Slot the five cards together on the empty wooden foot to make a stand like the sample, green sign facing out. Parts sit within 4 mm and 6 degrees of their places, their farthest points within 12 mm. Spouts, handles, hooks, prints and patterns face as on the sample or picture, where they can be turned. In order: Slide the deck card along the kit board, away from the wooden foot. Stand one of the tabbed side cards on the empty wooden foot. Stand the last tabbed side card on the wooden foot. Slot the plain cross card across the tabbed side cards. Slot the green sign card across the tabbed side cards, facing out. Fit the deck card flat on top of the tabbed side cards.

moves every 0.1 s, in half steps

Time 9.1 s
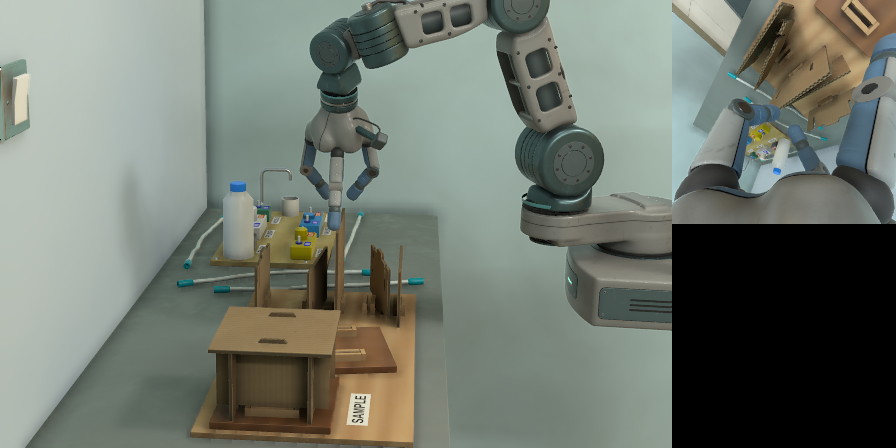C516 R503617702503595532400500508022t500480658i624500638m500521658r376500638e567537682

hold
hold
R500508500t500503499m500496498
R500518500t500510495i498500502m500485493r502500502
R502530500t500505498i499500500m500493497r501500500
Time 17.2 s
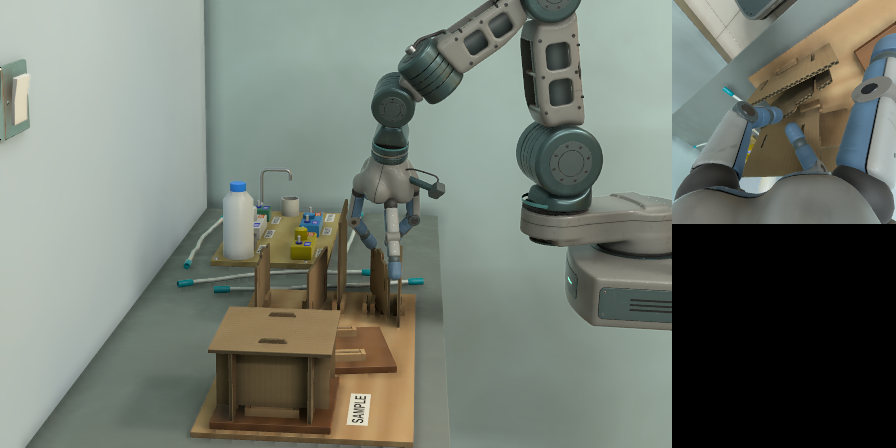C516 R521638704495596529401500486012t500484658i624500638m500516658r376500638e580533686

hold
hold
R500506500500498500500
R500512500
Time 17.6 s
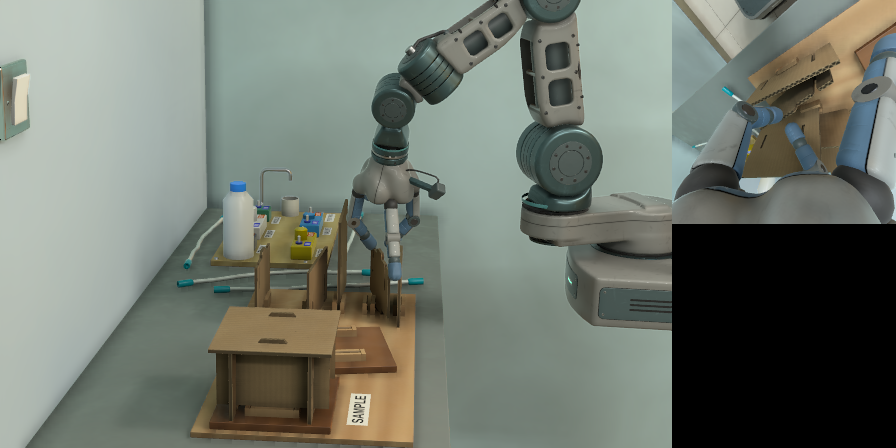C516 R521639705495596529401500485012t500484658i624500638m500516658r376500638e580533687

R500520500
R500524500
R500522500
R500516500
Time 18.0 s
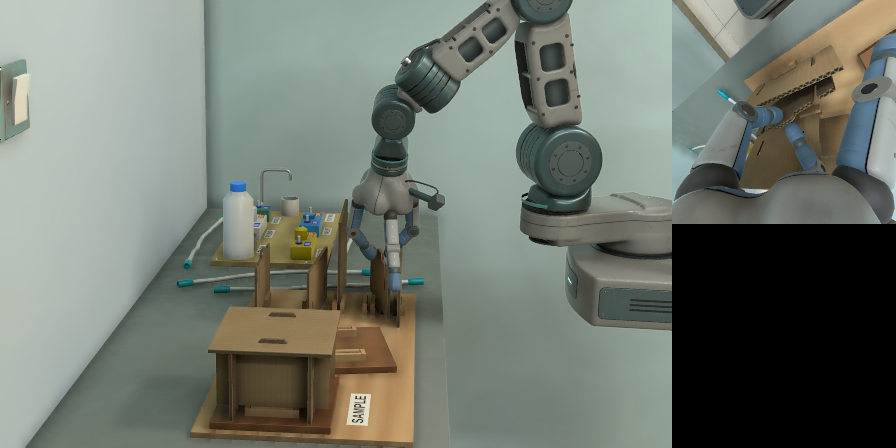C516 R521644705495596529401500485012t500484658i624500638m500516658r376500638e577533686

hold
hold
hold
Rt500505500m500494500
hold
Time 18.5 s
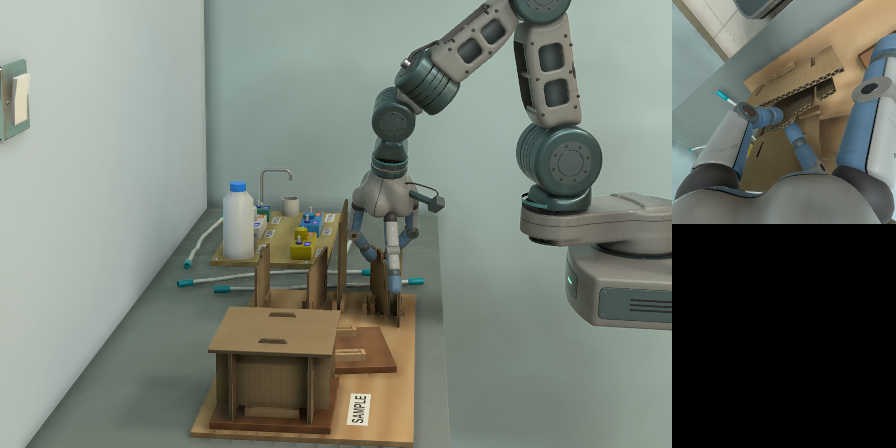C516 R521644705495596529401500485008t500487658i624500638m500513658r376500638e576534686

Rt500506500m500494500
Rt500506500m500494500
Rt500504497m500493496
R500502502t500512492i497500502m500479487r503500502
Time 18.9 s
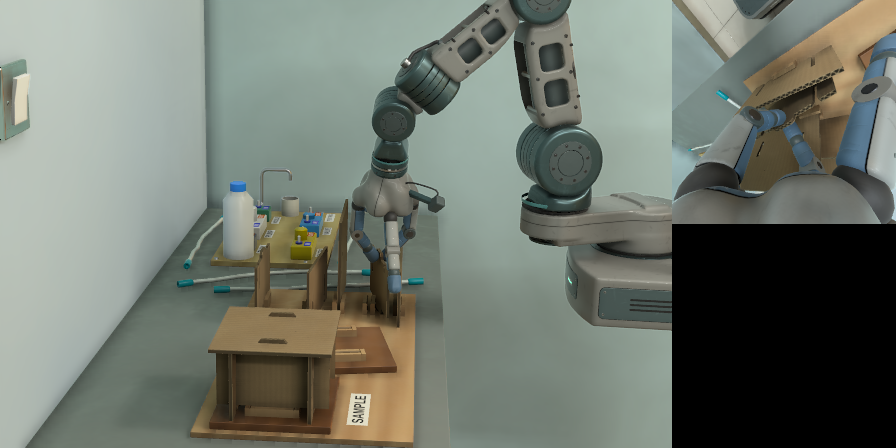C516 R521644705495596529401500485001t500490658i624500638m500510658r376500638e576534686

Rt500520486i494500505m500468476r506500505
Rt500522485i493500506m500467474r507500506
Rt500522485i493500505m500467474r507500505
Ri493500505r507500505
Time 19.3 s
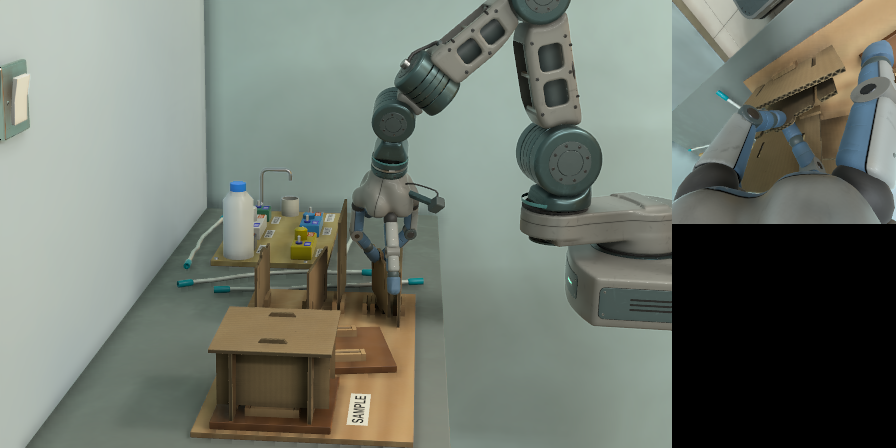C516 R521644705495596529401500485000t500491656i616500645m500509657r384500645e576534686

R500492500i493500505r507500505
R500478500t500521486i493500505r507500505
R500456498i493500505r507500505e530494496
R500430498i493500504r507500504e544492495
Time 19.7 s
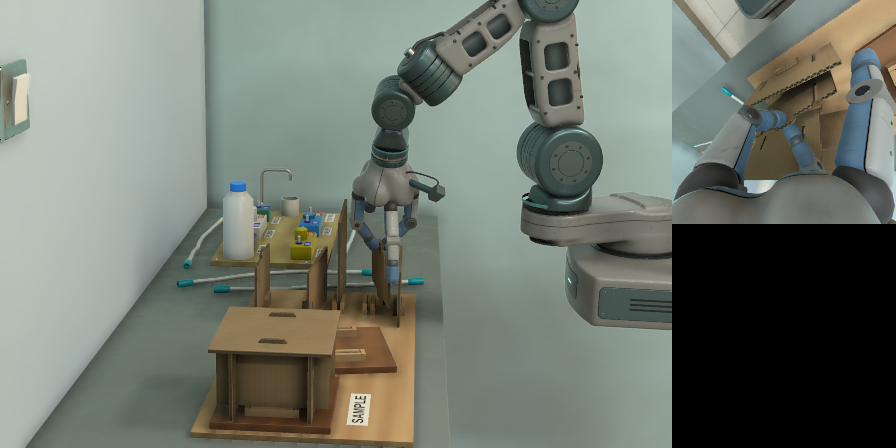C516 R521638705495596529401500485000t500491656i608500650m500509657r392500650e580533686

R498418486500492500500i493500504r507500504
R494424466498476498500i493500504r507500504
R485446440496458496500i493500504r507500504
R477474414496440496500
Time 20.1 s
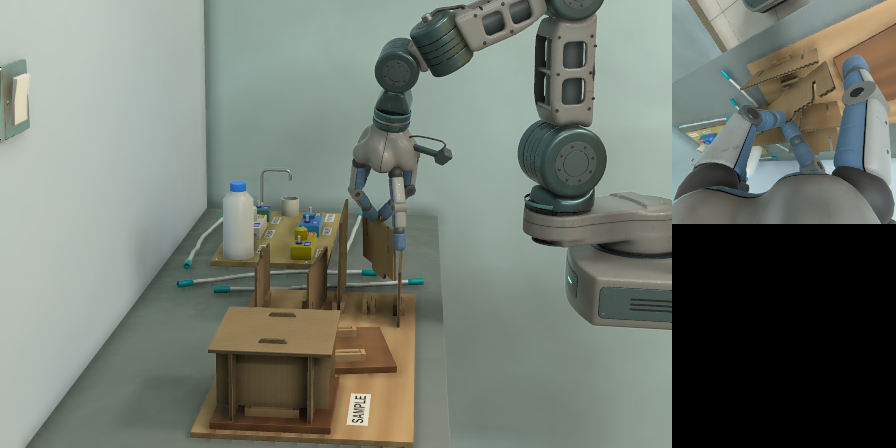C516 R519624696490596525407500464000t500491656i600500655m500509657r400500655e589532686

R473494398496430496500
R473500394494428496500
R473500394494428498500
R475500394496426500500
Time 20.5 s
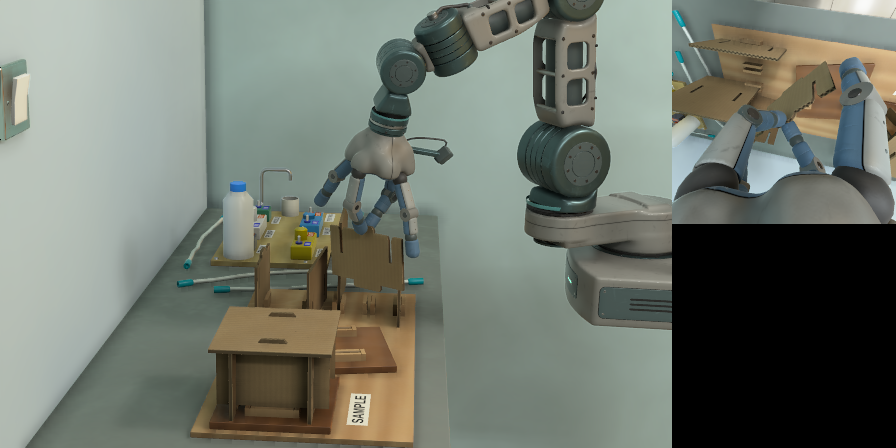C516 R513624673482597515438500421000t500491656i598500656m500509657r402500656e587532683

R473500394498426502500
R473500396500426506500
R473502398502428508500
R475504400502430508500
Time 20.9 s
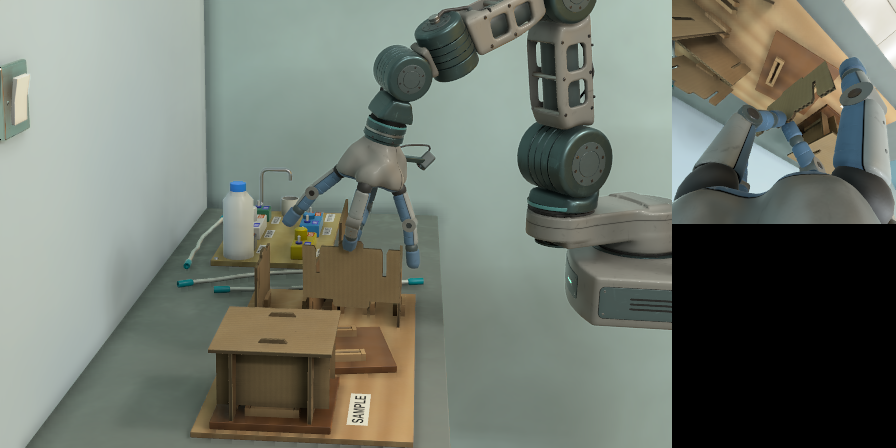C516 R507624651473596504487500401000t500491656i598500656m500509657r402500656e583533679

R479522416500442506500
R485550448498464504500
R494562478498482502500
R498552494
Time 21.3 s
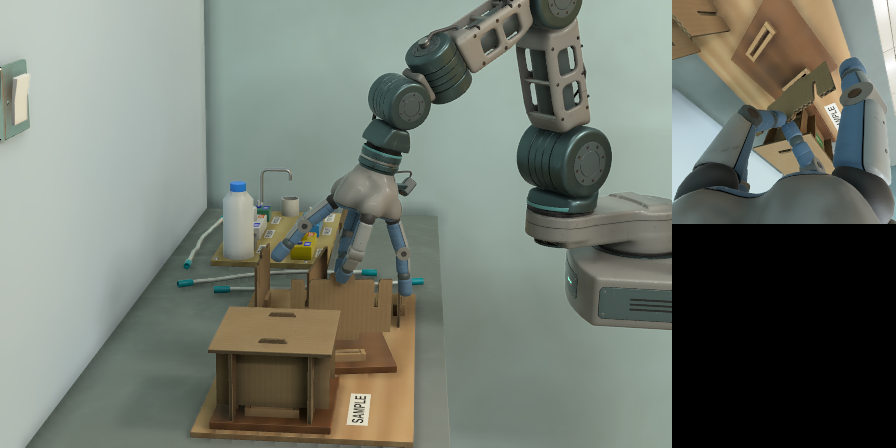C516 R504634641471596497512501401000t500491656i598500656m500509657r402500656e577534674

R500530502
R500512504
Rt500521487m500466473
hold
hold
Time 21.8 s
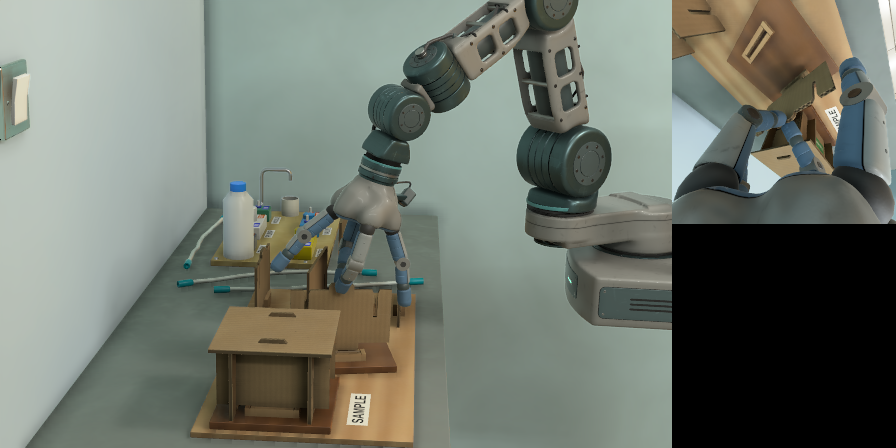C516 R504636641471596497511500401000t500491656i598500656m500509657r402500656e575535674

R500496502498500498500
R500492502494498496500
R500498502
R500510500496500498500
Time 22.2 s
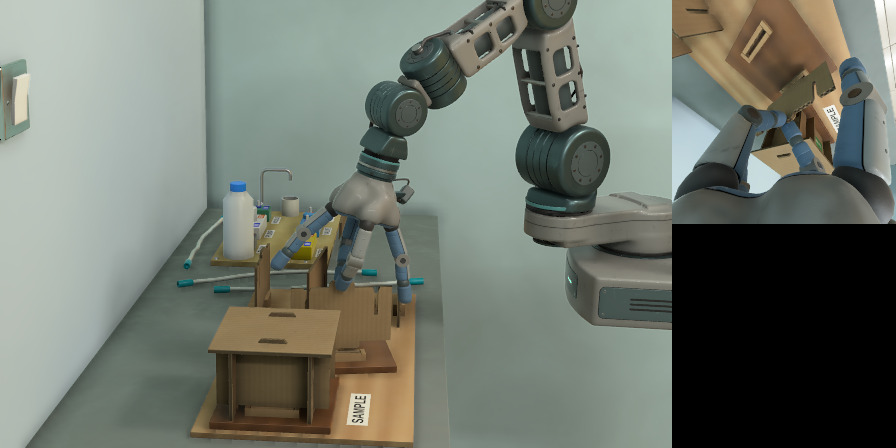C516 R504636641472596494512497401000t500491656i598500656m500509657r402500656e575535675

R500518498
R500518500
R500516502
R502518502
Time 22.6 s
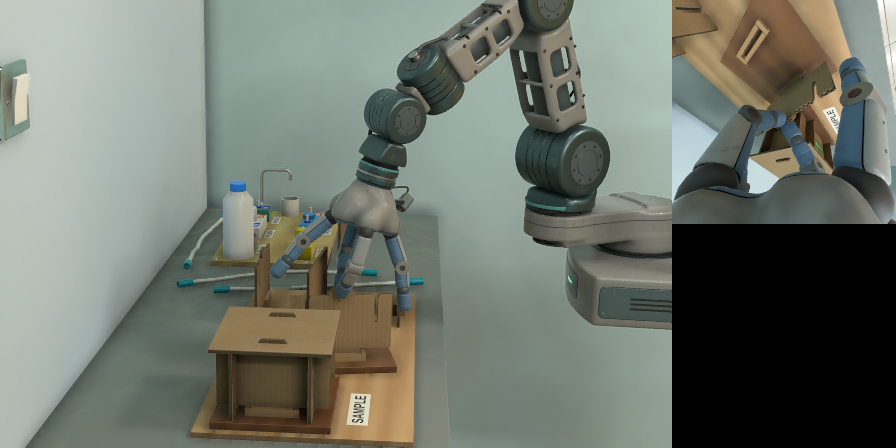C516 R504638641473596493512496401000t500491656i598500656m500508657r402500656e573535675

hold
hold
hold
R500506500
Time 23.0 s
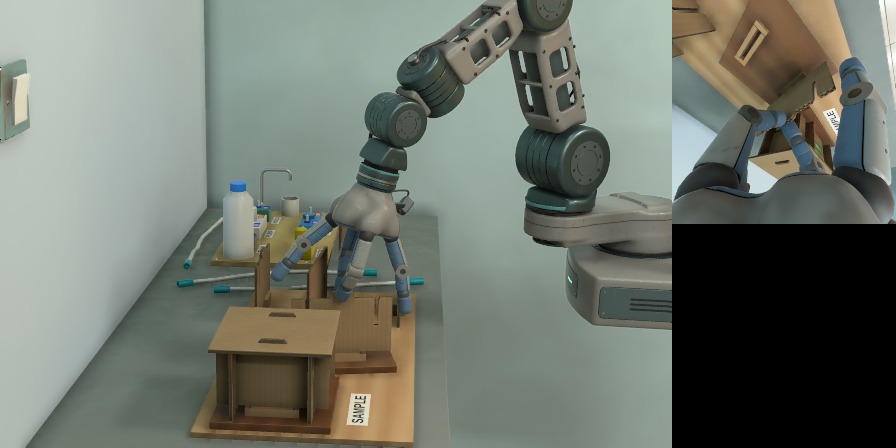C516 R504640641473596493512496401000t500491656i598500656m500508657r402500656e573535675

hold
Rt500516491m500473481
R500504500t500505497m500490494
R500502502t500499500m500501500
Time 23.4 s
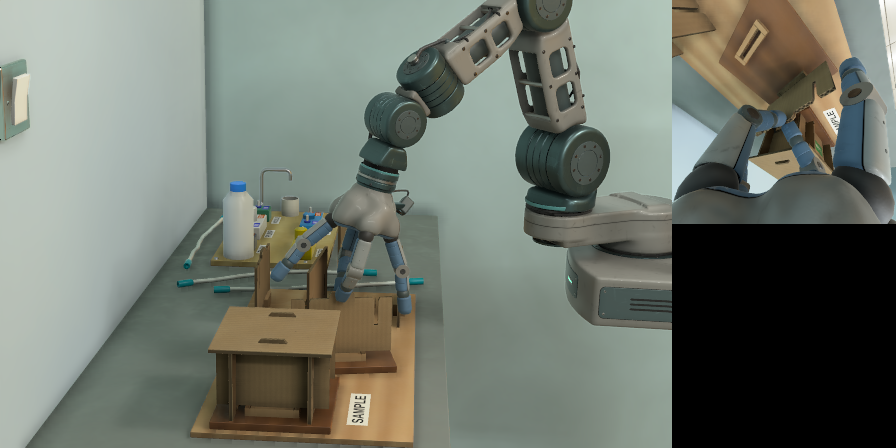C516 R504640641473596493512496401000t500491657i598500656m500509657r402500656e573535675

Rt500497500m500503500
Rt500495500m500505500
R500502500
R500498500t500498500
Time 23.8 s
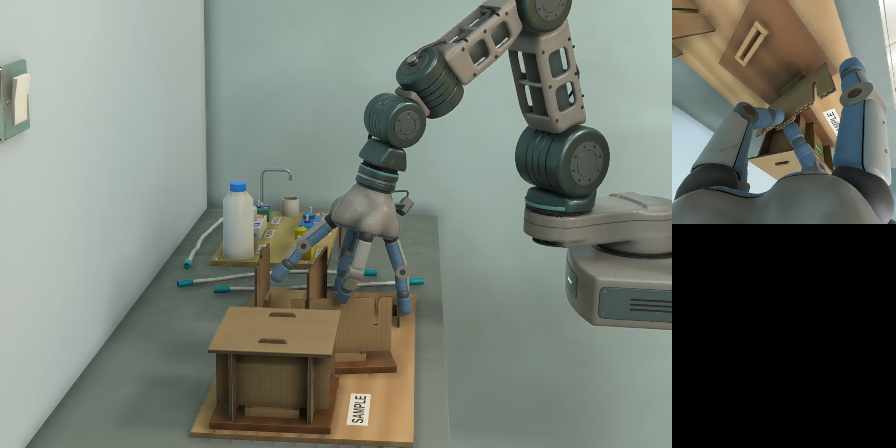C516 R504640641473596493512496401008t500486657i598500656m500514658r402500656e573535674

R500484500i512500493m500502500r488500493
R498468504498502500500t500499501i518500489r482500489
R488464526492518496500i519500487r481500487
R475468552486536490500i514500490r486500490
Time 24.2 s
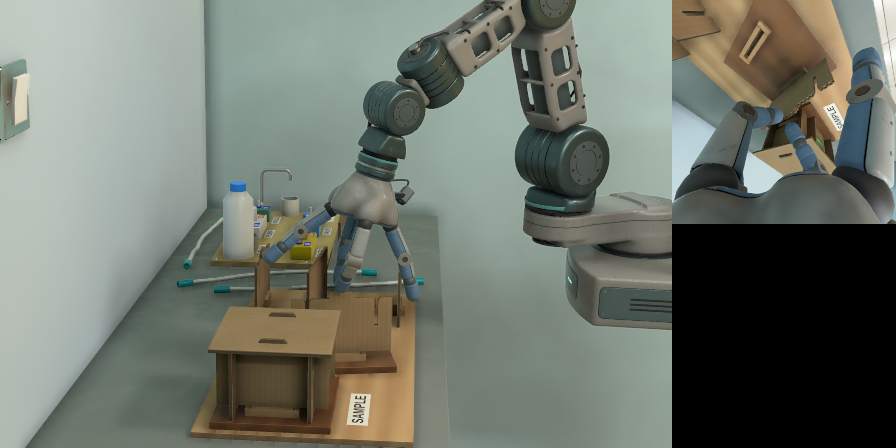C516 R503635643473596492507494400011t500485657i613500647m500515658r387500647e575535677

R459480575478554484500t500499500i510500492r490500492
R451492591474566480500i507500495
R449500599472570478500r496500496
R449500601472570478500i502500498
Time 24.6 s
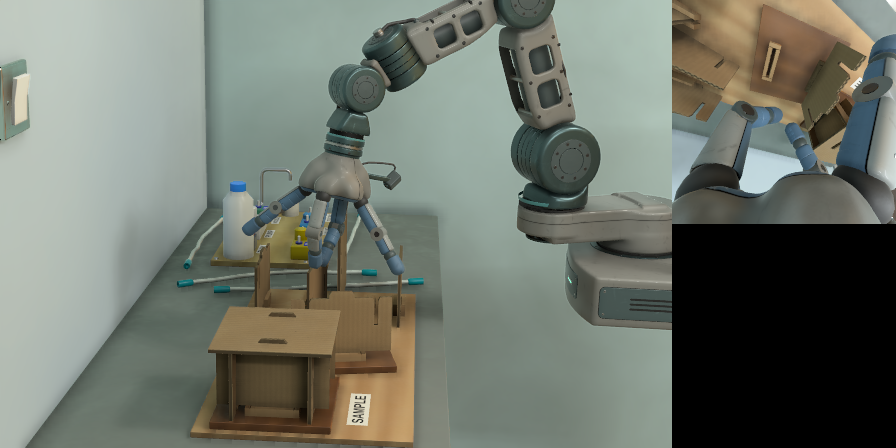C516 R494632660481597486461479410012t500484657i623500639m500515658r378500639e568536687

R449500599472570478500
R449500599474572476500
R449500599478572472500
R449500599480570470500
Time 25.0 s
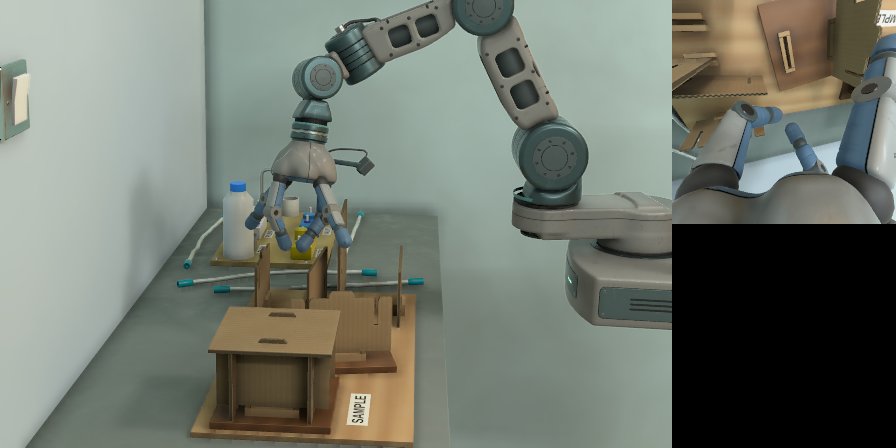C516 R484632681488596476419477447013t500484657i624500638m500515658r376500638e556540700

R447500599480570468500
R449502597480568470500
R455512587482560472500
R465524570484550478500
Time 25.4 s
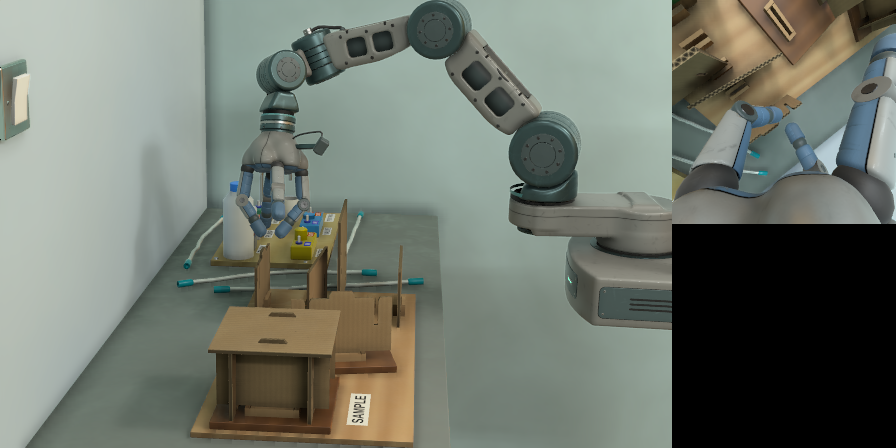C516 R474633700496594467400493494013t500484657i624500638m500515658r376500638e542553717

R479532542490532486500
R490532516496514494500
R496520500
hold
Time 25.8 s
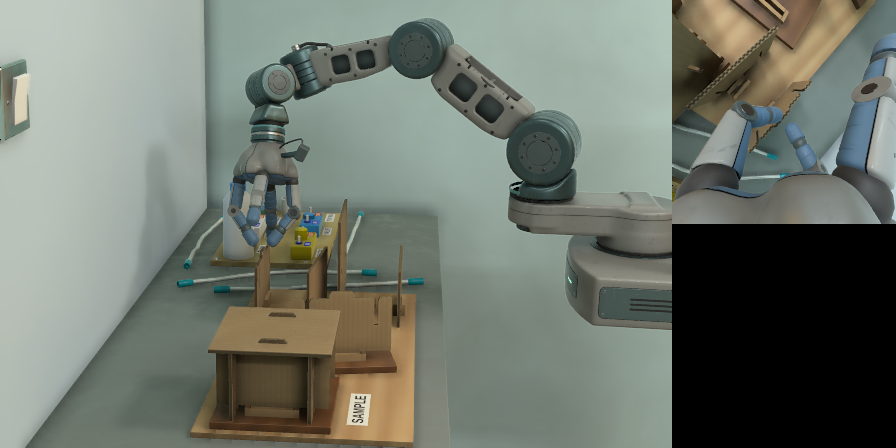C516 R471639706497593463400500508013t500484657i624500638m500516658r376500638e537560723

hold
hold
R500500498
R500504500
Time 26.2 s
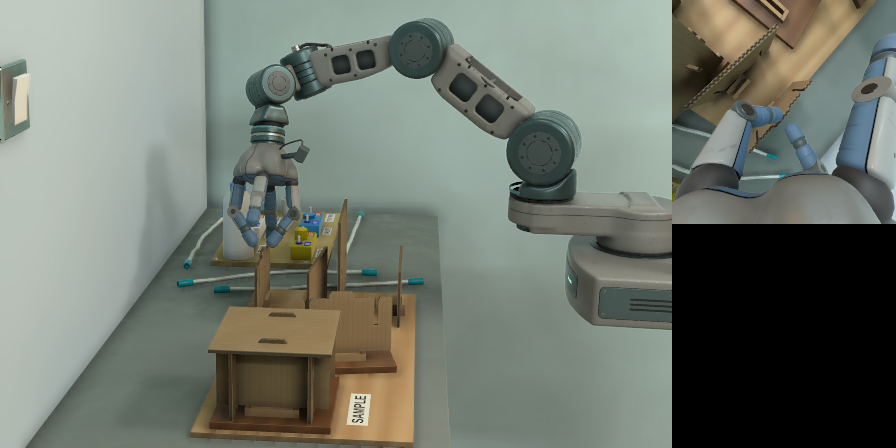C516 R471639706497593463400500509013t500484657i624500638m500515658r376500638e537560723

R500508500
R500516498
R500522498
R502524500
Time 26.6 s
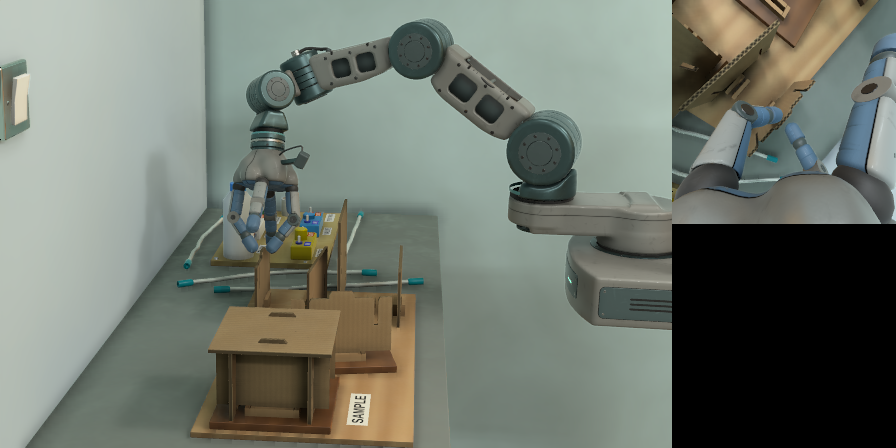C516 R471642706497593463400500508013t500484657i624500638m500515658r376500638e537560723

R500518500
R500512500
R500506500
hold
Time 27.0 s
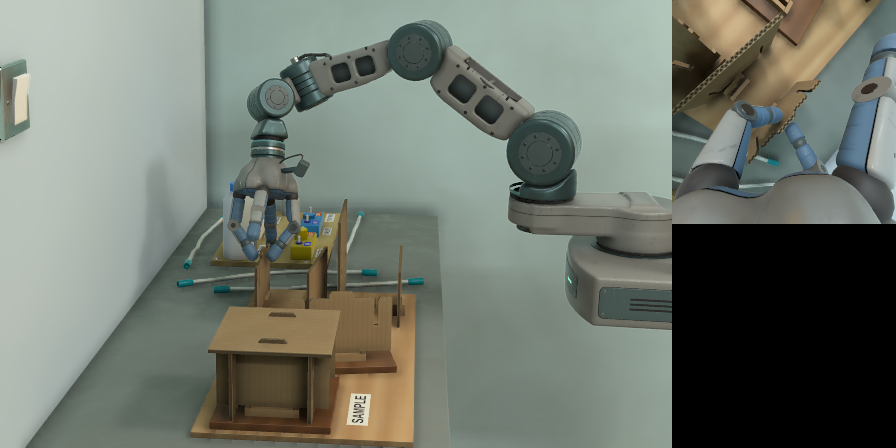C516 R471645706497593463400500508013t500484657i624500638m500515658r376500638e536560722

hold
Rt500505500m500495500
hold
Rt500505500m500495500
Rt500505500m500494500
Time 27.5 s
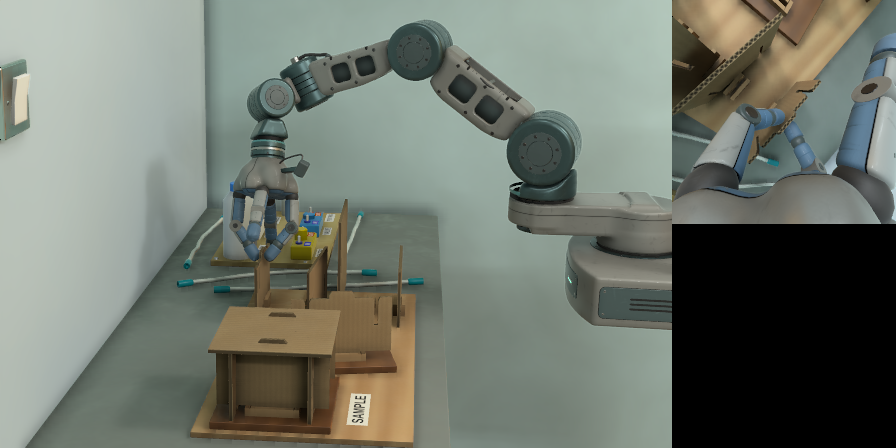C516 R471645706497593463400500508004t500488658i624500638m500511658r376500638e536560722

Rt500503500m500497500
Rt500508495i499500501m500487492r501500501
Rt500516489i496500504m500474482r503500503
Rt500522484i493500506m500466473r506500505
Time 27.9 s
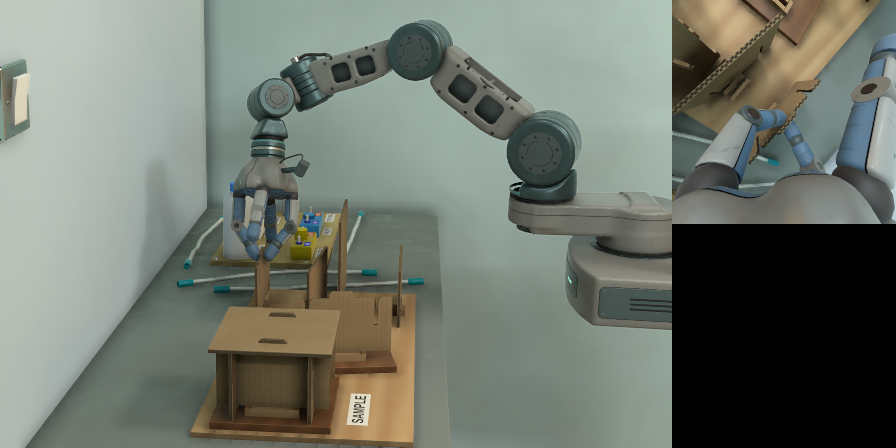C516 R471645706496593463400500508000t500491657i623500639m500509657r377500639e536560722

Ri493500506r507500505
Rt500521486i493500506r507500505
Ri493500505r507500505
Ri493500505r506500504
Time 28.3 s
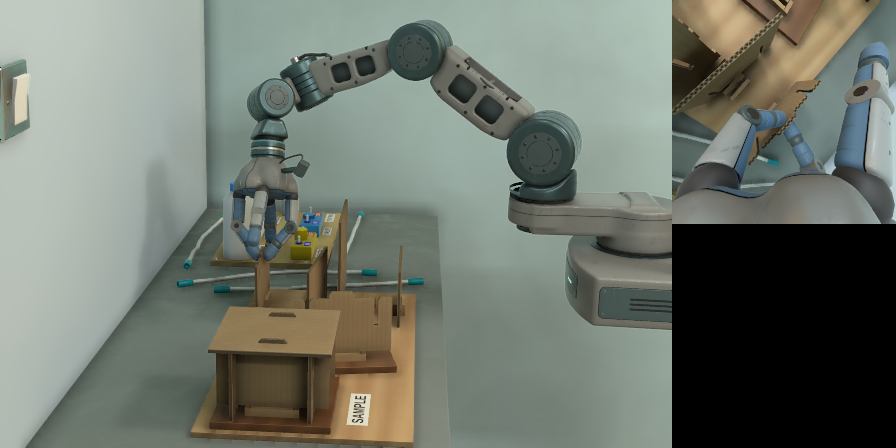C516 R471645706496593463400500508000t500491656i614500646m500509657r385500645e536560722

Rr506500504
Ri493500504r506500504
R500492500
R500478500i494500503r505500503
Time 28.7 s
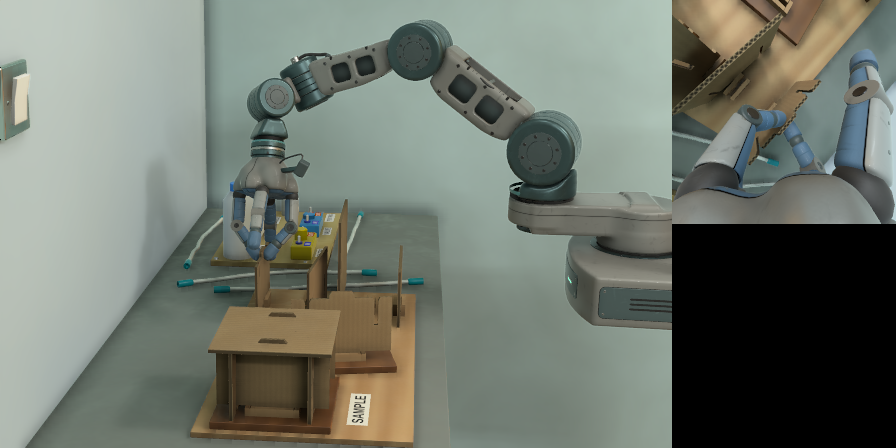C516 R471644706496593463400500509000t500491656i606500651m500509657r392500649e536560722

R500454500i494500503r505500503
R500426498498500500500i494500503r505500503
R504416496498502500500i494500503
R508426496500508498500r504500503
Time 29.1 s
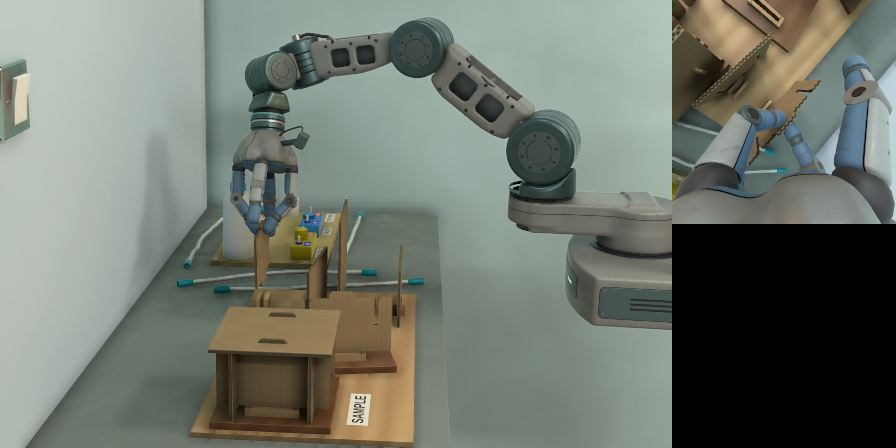C516 R470631706496593463400499509000t500491656i600500655m500509657r397500652e537559725

R510436490500510498500e502504520
R514446486500512498500r505500503e506504528
R514466484500514498500e524494532
R518484482500518498500e544478527
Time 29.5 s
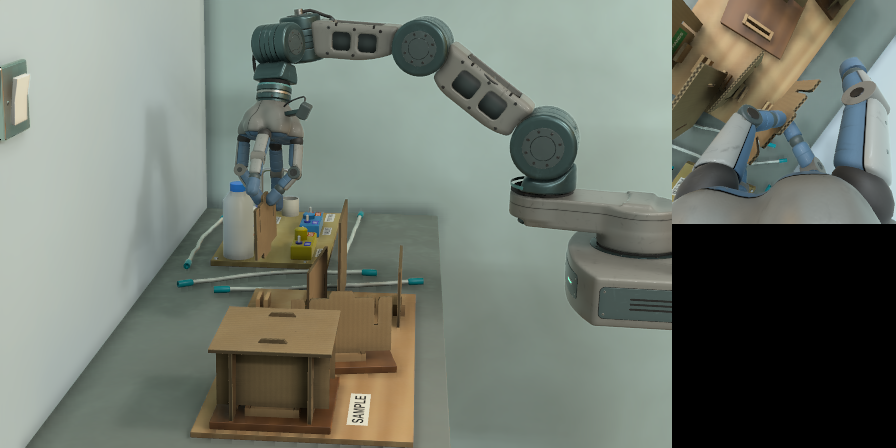C516 R472620703493593465402500519000t500491656i598500656m500509657r401500655e539559730

R520490478500520498500e554468511
R520490476502520500500e554466499
R518492476502520500500e550466491
R518490480502522500500
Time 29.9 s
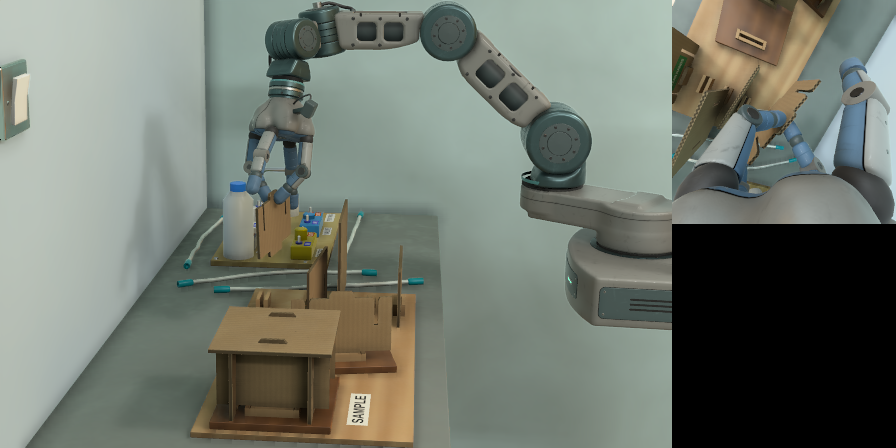C516 R476618699489594467406500533000t500491656i598500656m500509657r402500656e550552731

R524490472502528500500
R537494449504548498500
R553498431504566498500
R563500423504574500500
